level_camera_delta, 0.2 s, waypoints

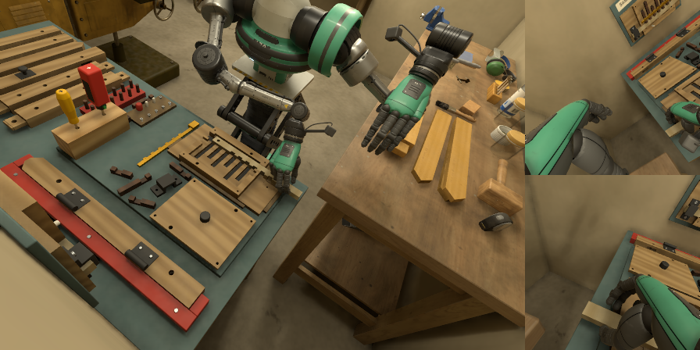R 226 653 503, 29 94 -19, -55 0 -84, 33, tips 15 23 124, 23 70 125, 6 70 125, -10 40 66, -21 39 59. L 352 374 478, 0 100 0, 56 0 83, 96, tips 15 12 123, 21 -106 124, 4 -106 125, -13 -107 122, -28 -104 102. Base. Camera 1515, 16 77 62, 98 -21 0

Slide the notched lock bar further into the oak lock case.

R499510501501500501501t500500500i501500500m501501500r500500500l500500500 L500500500500499500500 B500500500
